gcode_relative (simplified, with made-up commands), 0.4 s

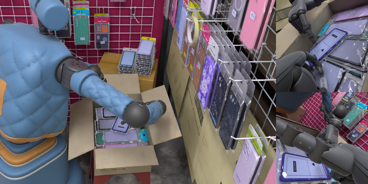R 418 -336 602, 4 28 -96, 10 95 28, 44, tips 125 10 37, 29 101 125, 6 41 65, -13 37 59. L 413 -176 563, -2 3 -100, -37 93 4, 17, tips 17 -24 108, 26 -69 110, 6 -44 75, -13 -40 67. Camera -500 -1155 1684, 61 52 -60, 68 -73 6

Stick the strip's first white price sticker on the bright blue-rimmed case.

T1 G91 G1 X0.0 Y0.0 Z0.0 A0.0 B0.0 C0.0 S44.4
T2 G91 G1 X5.5 Y0.6 Z-6.7 A2.0 B0.8 C1.3 S16.5
